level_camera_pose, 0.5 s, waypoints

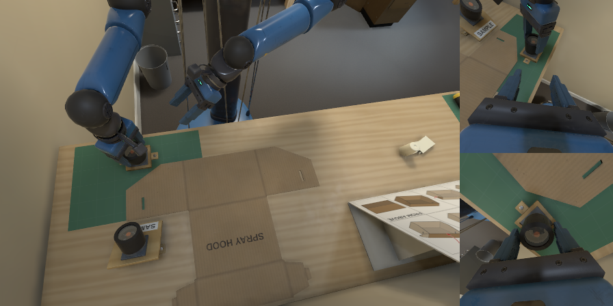R -260 589 234, 0 100 0, -37 0 -93, 69. L -117 519 333, -70 60 -38, -47 0 88, 59. Base. Camera 649, 5 93 37, 100 -5 0
R435647309500600500463500407069 L471630333430560462453500588059 B500500500

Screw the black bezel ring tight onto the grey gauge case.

R435647309500600500572500431069
